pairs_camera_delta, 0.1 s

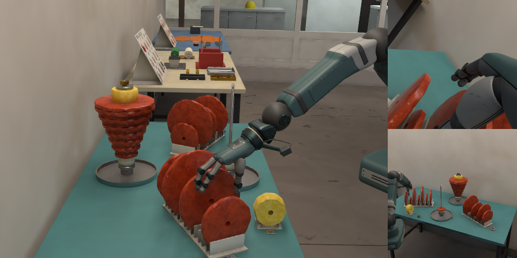R 66 151 1159, -27 93 23, -86 -13 -49, 95, tips 15 -8 124, 21 102 125, 4 102 125. Base. Camera 665, 2 -95 -31

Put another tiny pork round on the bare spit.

position x=+0 y=+7 z=+2 rotation rx=-0.1 ry=+0.1 rz=+0.1 grip=-1 thumb thumb_x=+0 thumb_y=+0 thumb_z=+0 middle middle_x=+0 middle_y=+0 middle_z=+1 | base forward=+0 left=+0 turn_left=+0.0
